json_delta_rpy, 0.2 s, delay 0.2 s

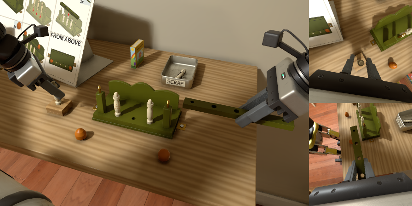R 443 -288 136, -12 56 -82, 98 21 0, 21. L 382 172 65, 44 -24 -86, -48 -88 -1, 36. Base. Camera 24 -313 471, 68 37 -63, 49 -87 2

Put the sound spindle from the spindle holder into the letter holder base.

{"right": {"grip": 0.00}, "left": {"position": {"x": 0.3, "y": -0.1, "z": -0.2}}}
